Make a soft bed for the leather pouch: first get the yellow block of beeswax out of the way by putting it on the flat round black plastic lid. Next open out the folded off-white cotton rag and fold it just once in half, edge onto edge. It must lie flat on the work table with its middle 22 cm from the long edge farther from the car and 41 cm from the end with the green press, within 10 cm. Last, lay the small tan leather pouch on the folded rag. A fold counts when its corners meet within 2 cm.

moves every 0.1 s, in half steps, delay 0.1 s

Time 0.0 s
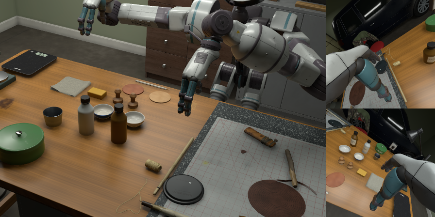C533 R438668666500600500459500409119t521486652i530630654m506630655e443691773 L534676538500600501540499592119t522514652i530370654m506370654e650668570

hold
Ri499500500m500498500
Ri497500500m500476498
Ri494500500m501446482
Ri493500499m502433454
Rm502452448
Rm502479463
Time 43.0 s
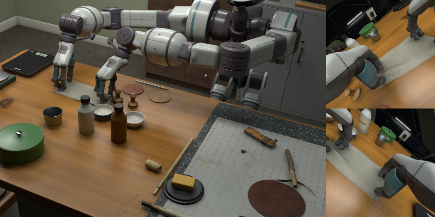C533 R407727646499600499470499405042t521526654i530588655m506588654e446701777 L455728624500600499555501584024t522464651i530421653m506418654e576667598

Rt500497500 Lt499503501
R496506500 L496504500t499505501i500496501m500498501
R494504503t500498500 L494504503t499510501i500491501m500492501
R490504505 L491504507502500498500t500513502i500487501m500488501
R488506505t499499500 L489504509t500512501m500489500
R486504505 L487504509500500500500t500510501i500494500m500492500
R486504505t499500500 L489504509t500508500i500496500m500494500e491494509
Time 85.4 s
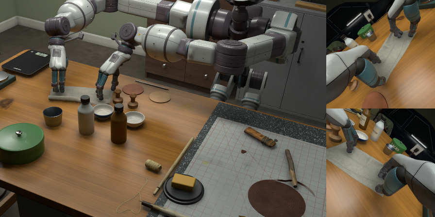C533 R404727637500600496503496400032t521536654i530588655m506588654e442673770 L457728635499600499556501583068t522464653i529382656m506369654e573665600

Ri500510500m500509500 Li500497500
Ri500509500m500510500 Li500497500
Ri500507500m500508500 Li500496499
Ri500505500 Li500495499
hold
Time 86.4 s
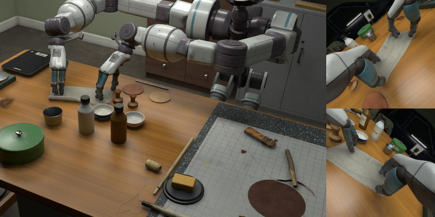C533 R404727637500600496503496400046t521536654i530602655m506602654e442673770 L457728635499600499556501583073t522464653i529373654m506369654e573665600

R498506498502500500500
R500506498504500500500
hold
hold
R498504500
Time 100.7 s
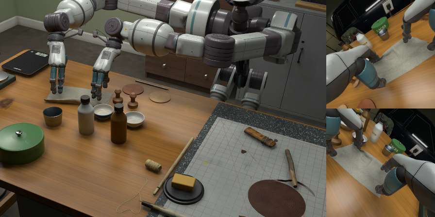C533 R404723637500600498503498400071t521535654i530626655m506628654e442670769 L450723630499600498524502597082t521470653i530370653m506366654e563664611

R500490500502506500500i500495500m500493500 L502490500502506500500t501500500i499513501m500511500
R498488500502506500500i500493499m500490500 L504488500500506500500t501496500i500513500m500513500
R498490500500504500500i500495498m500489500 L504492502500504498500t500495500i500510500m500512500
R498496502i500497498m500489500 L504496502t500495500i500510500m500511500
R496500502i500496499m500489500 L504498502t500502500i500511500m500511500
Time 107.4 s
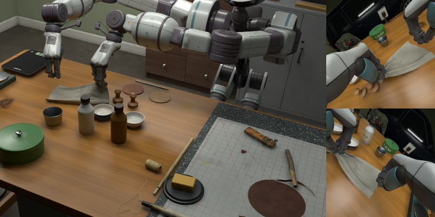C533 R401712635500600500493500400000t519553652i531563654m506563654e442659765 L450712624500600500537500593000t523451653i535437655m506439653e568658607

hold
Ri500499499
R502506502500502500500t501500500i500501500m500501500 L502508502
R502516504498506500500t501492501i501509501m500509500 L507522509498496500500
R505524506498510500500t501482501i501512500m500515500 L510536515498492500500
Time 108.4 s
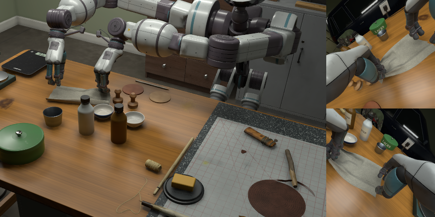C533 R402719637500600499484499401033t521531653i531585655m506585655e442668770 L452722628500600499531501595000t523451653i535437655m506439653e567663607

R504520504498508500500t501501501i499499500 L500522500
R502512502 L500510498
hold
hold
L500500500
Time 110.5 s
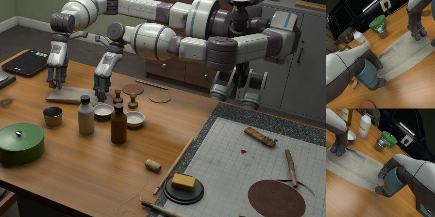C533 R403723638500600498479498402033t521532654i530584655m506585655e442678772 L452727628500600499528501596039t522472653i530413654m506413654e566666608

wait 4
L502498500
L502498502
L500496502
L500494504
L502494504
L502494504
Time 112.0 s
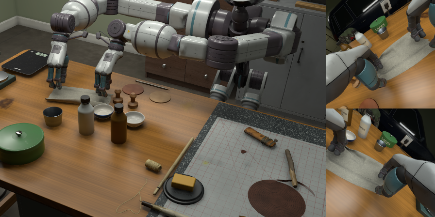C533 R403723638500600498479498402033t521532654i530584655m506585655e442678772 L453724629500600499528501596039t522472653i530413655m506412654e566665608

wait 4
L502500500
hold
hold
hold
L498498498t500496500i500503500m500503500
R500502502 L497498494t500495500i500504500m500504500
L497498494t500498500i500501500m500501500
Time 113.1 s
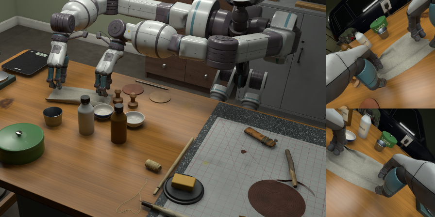C533 R403723638500600498479498402033t521532654i530584655m506585655e442678772 L453724629500600499528501596037t522471653i530414655m506413654e566664608

R500504502 L497502494t500491498i500506498m500502499
R500504500 L498504496t500499500i500501500m500502500
R500506500 L498506496t500496500i500503500m500502500
R500508500 L498508498t501492498i500506499m500503499
R500512500 L500510500t500502500i500499500m500499500
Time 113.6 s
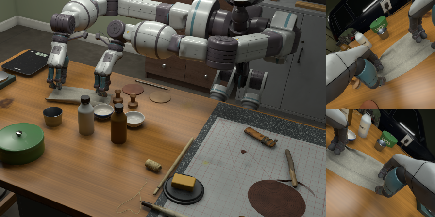C533 R403724638500600498479498402033t521532654i530584655m506585655e442680772 L452725628500600499528501596027t522465653i530418654m506417654e566665608

R500514500 L500512500t499504501i500497501m500500501
R500512500 L500514500e496500502
R500510500 L500512500
R500508500 L500508500
hold
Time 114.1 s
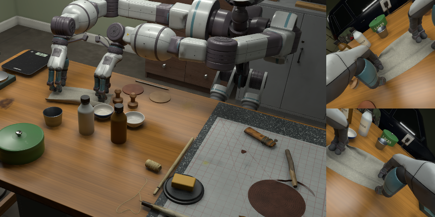C533 R403727638500600498479498402032t521532654i530584655m506585655e442681772 L452727628500600499528501596029t521466653i530417655m506417655e566666608

hold
Rt500499500
Lt500501500
Rt500502500i500497500m500498500 Lt500498500i500502500m500502500
R498506498t500505500i500494500m500495500 L500504498t500495500i500506500m500505500
R497506494m500495500 L498504496m500505500
Rt500506500i500494500m500495500 L497504494t500496500i500506500m500505500
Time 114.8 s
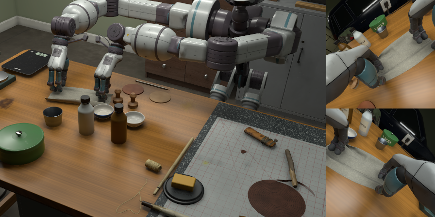C533 R403727638500600498479498402027t521534654i530581655m506582655e442680772 L452728627500600499528501596023t521464653i530420655m506421655e566666608

R499506494t500505500i500494500m500495500 L497504494t500496500i500506500m500505500
R497506494500500500500t500505500i500494500m500495500 L497504494t500496500i500506500m500505500
R497506492t501506500i500493500m500495500 L497504494t500496500i500506500m500505500
R497506492t500506500i500493500m500495500 L499504494t500496500i500506500m500505500
R497506494t500506500i500493500m500495500 L499504494t500496500i500507499m500505500
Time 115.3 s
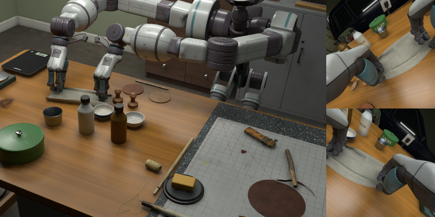C533 R403727636500600499479499402011t521541654i529572655m506574654e442672771 L452728626500600499528501596009t522458653i530429655m506428654e566666607

R497506494t500506499i500493499m500495500 L497504494t500495500i500507499m500505500
R498506496t500506500i500492499m500495500 L497504494t500495500i500506499m500505500
Rt500506500i500493499m500495500 Lt500494500i500505500m500505500
R500506498t500506500m500495500 Lt500493499m500505500
Rt500508499m500495500 Lt500492499m500505500
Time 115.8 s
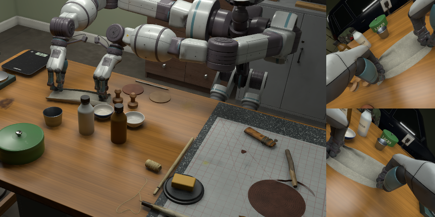C533 R403727635500600498479498402000t521547654i530563655m506567655e442668769 L451727625500600499528501596000t522455654i530436655m506436655e566666607

Rt500504499m500494500 L498506498t500491497i499505498m500502499
Rt501512496i500493497m501497498 Lt501481494i499512495m501505497
Rt502521493i499487495m501495497 Lt502473490i499518493m501507496
Rt504528489i499483492m501493495 Lt503471489i499520492m501508496
Li498519492
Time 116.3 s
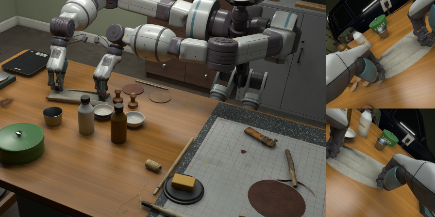C533 R403727635499600499479498402000t520552654i530562655m506562654e442668769 L451727625500600499528501596000t522453654i532437655m506438654e566666607

Rm500494497
Ri497484493
R500504500t504524490 L500502498
R500500500 L500498498
R498496498 L500492498
R500492500 L500488500
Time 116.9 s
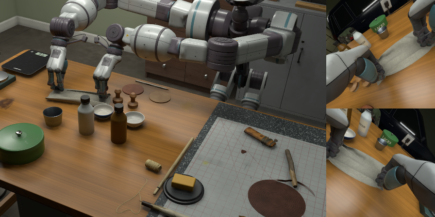C533 R403727635500600499479498402000t520554653i533561655m506561653e442668769 L451727625500600499528501596000t520453654i529437655m506438654e566666607

R500486500 L500484500
R502482500 L500482500
R500480500 L500480500
R500480500 L500480500
R500480500 L500480500
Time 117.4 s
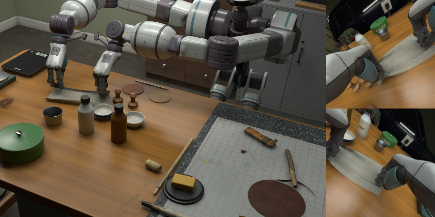C533 R403723635500600499479499402000t520554653i533562655m506561653e442667769 L451723625500600499528501596000t520453654i529437655m506438654e566664607

R500480500 L500482500e500486502
R500486500 L500486500e498484504
Rt501497500i497503500m500503501 Le498494502
R500498500i498503500m500504501
Rt500497500i498503500
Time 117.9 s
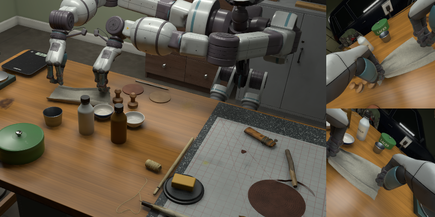C533 R403719635500600498479498402000t520554653i532563655m506561653e442665769 L451719625500600499528501596000t520453654i529437655m506438654e566661608

Rt501501499i500500499
Rt501503499i500498499m500499500
R500500502500502500500t501502500i500499500m500501500
R500502502496506500500t501493501i500507501m500507501
R502504502494506501500t501483501i500517502m500515501
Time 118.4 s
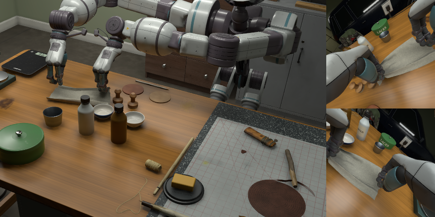C533 R403719635500600499478499402000t520552653i531565655m505564654e442666769 L451719625500600499528501596000t520453654i529437655m506438654e566662608

R502504502t501482500i500517501m500513499
R502504504t500486500i500513500m500513500
R504504502i499506499
R504508504t501497500i499502498m500505500
R502508504i499500499
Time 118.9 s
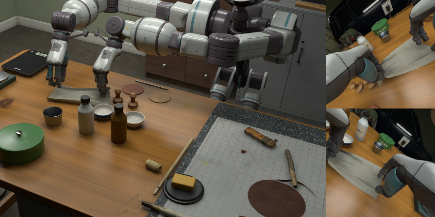C533 R403720636499600496476496403030t520533653i531584656m505583655e442675772 L451719625500600499528501596000t520453654i529437655m506438654e566662608

R502510504
R502508504
R504510504
R502510502
R500510502
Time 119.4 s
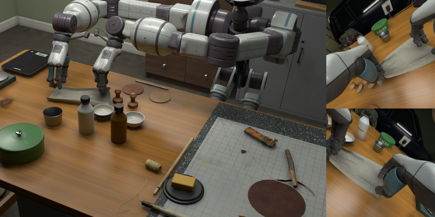C533 R404723637499600496476496403032t521532653i530584655m505585654e442684772 L451719625500600499528501596000t520453654i529437655m506438654e566662608

R500510502
R500514500
R500514500
R500514500
R502514500
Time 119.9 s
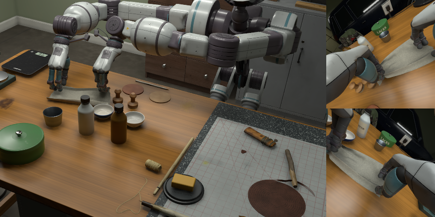C533 R404726637499600496476496403032t521532653i530584655m505585654e442687772 L451719625500600499528501596000t520453654i529437655m506438654e566662608

R500510500
hold
hold
R500504500502500500500
hold
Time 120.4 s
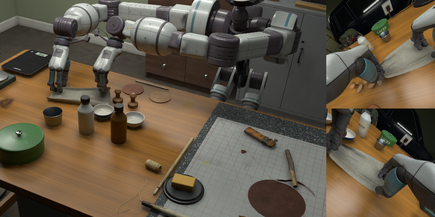C533 R404727637499600496476496403032t521532653i530584655m505585654e442688772 L451719625500600499528501596000t520453654i529437655m506438654e566662608

hold
hold
R498504498t501499501
hold
L500500500
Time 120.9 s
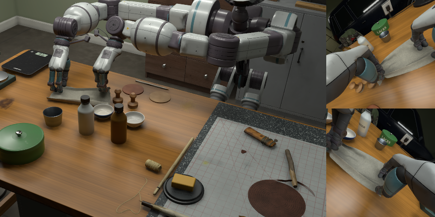C533 R404727637499600497476497403031t521532653i530584655m505585654e442686772 L451719625500600499528501596000t520453654i529437655m506438654e566662608

Ri500506500m500505500
Ri500510501m501509501
Ri500510501m501509501
Ri500510500m500509500
Rt501498500i500509500m500509500
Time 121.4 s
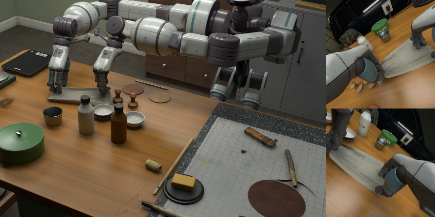C533 R404727637499600497476497403040t521532653i530593655m506592655e442685772 L451719625500600499528501596000t520453654i529437655m506438654e566662608

Ri500509500m500509500
Ri500508500m500509500
hold
Rm500504500
hold
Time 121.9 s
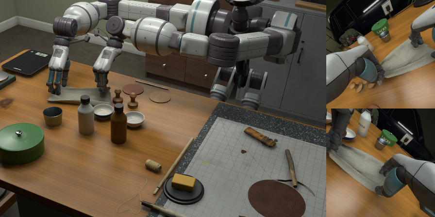C533 R404727637499600497476497403053t521532653i530606655m506605655e442685772 L451719625500600499528501596000t520453654i529437655m506438654e566662608

hold
hold
R500504500500502500500
hold
R500504498500500500500
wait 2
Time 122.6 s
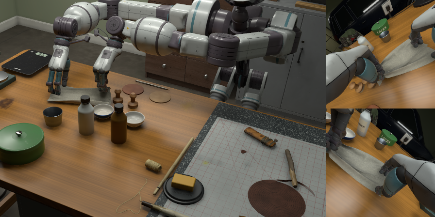C533 R404727637500600498475498403054t521532653i530606655m506607655e442684772 L451719625500600499528501596000t520453654i529437655m506438654e566662608

R500504500500500500500
Ri500509500m500510500
Ri500502501m500513501
Ri500502501m500513500
Ri500501501m500513499
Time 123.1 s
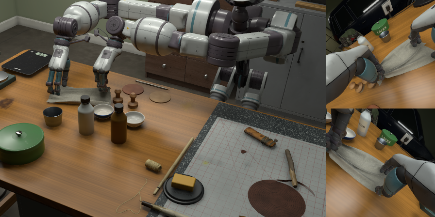C533 R404727637499600498475498403062t521532653i530611656m506617655e442684772 L451719625500600499528501596000t520453654i529437655m506438654e566662608

Ri500503500m500510499
Ri500504500
Ri500505500
hold
Ri500504500
Ri500505499
Ri500505499
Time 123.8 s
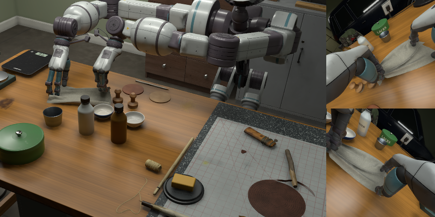C533 R404727637499600498475498403071t521532653i530618656m506628655e442684772 L451719625500600499528501596000t520453654i529437655m506438654e566662608

Ri500505499
hold
Ri500503499
Ri500504499
Ri500503499
R498496498
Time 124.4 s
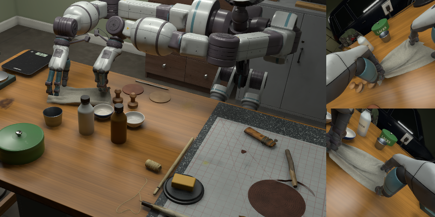C533 R404727637499600498475498403075t521532653i530626655m506628655e442684772 L451719625500600499528501596000t520453654i529437655m506438654e566662608

R498486498i500501500
R500478500i500501500
R500476500
R500486500
hold
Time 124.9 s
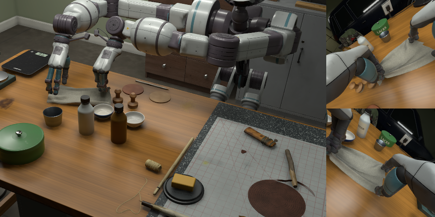C533 R404724637500600498475498403077t522531653i530629654m506628655e442681772 L451719625500600499528501596000t520453654i529437655m506438654e566662608

hold
hold
R500496500502492500500t499495500i500498501m500498500e500460498
R502494498502486500500i500495501m500495500e499436490
R502492496502488500500i500492500m500491500
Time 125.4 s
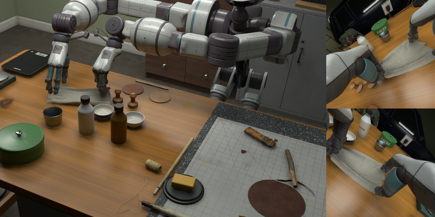C533 R404723637499600499479498402078t522528653i530627655m506627654e442677772 L451719625500600499528501596000t520453654i529437655m506438654e566662608

R504496496i500490500m500490500
Rt500499500i500490500m500489500
R502504498t500498500i500490500m500489500
R502504496i500490500m500489500
R503504494i500490500m500489500
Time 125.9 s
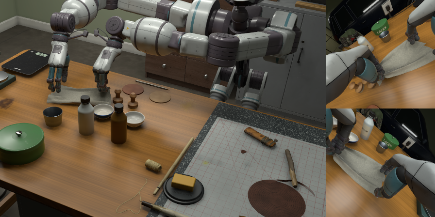C533 R405722636500600499483499402065t521525653i530611655m506611654e442669770 L451719625500600499528501596000t520453654i529437655m506438654e566662608

R503504494t500495500i500490500m500489500
R504506496i500489500m500489500
R502506498i500489500m500489500
R500506500t500501500i500499500m499500500
R500506500t501511498i500497499m500499499
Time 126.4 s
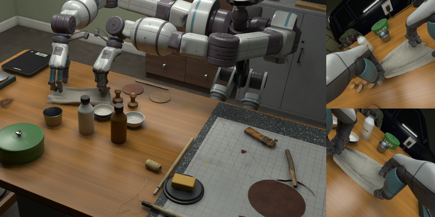C533 R405724635500600499483499402054t521520653i530594655m506594655e442667769 L451719625500600499528501596000t520453654i529437655m506438654e566662608

R500508500t500501500i500496500m500497500
R500508500t500502500
R500510500t500499500m500496500
R500510500t500508499i500496499m500499499
R500512500t500500501i500499500m500499500
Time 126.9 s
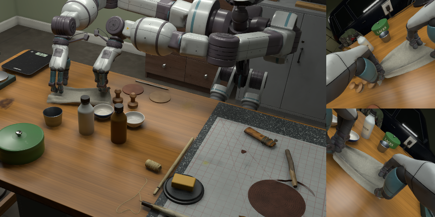C533 R406726635500600499483499402045t522525653i530591655m506591654e442668770 L451719625500600499528501596000t520453654i529437655m506438654e566662608

R500510500t500501500i500498499
R500508500t500497500i500501500
Rt500499500i500501500
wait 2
Rt500503500i500497500m500497500
Rt500505500i500496500m500495500
R500504500498500500500i500496500
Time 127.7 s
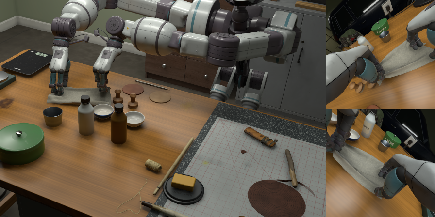C533 R406727635500600499483499402043t521526653i530589654m506590654e442668769 L451719625500600499528501596000t520453654i529437655m506438654e566662608

Rt500504500i500496500m500495500
Rt500504500i500496500m500496500
Rt500504500i500496500m500496500
Rt500504500i500496500m500495500
Rt500505500i500496500
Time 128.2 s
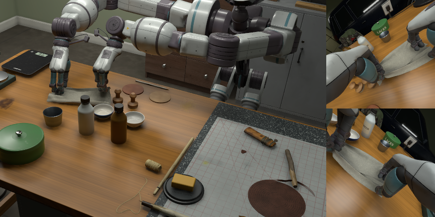C533 R406727635499600498483498402030t521532653i530582654m506583654e442669770 L451719625500600499528501596000t520453654i529437655m506438654e566662608

R500502500i500496500m500495500
R500498500t500505500i500495500m500495500
R500494500t500505500i500495500
R500488500t500505500i500495500m500495500
R500482500t500505500i500495500m500495500
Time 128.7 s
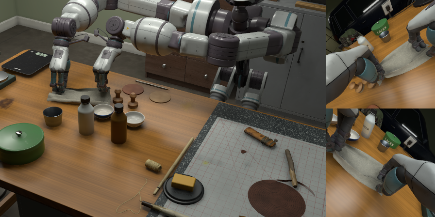C533 R405727635500600498483498402017t521538653i530576655m506576654e442670770 L451719625500600499528501596000t520453654i529437655m506438654e566662608

R500480500t500505500i500495500m500495500
R500480500t500505500i500495500m500495500
R500480500t500505500i500495500m500495500
R500480500t500505500i500495500m500495500
R500482500t500505500i500496500
